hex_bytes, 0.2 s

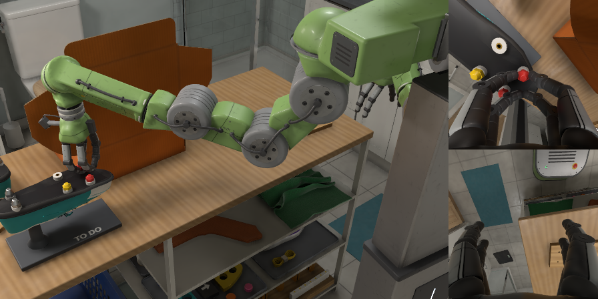R 518 869 1439, 0 100 0, -88 0 -47, 126, tips 18 -74 147, 18 74 147, -18 74 147, -18 -74 147. L -340 797 1018, 7 100 -1, 20 0 98, 14, tips 19 15 146, 18 -15 146, -18 -7 143, -18 6 143. Base. Camera 982, 1 59 81, 100 -1 0

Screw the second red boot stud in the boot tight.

8008008008008008000008008008008008008008008008008008008007FB80A7D87F77FC77CE0180082880D8007CC80D8007E680D80081A80D800800800
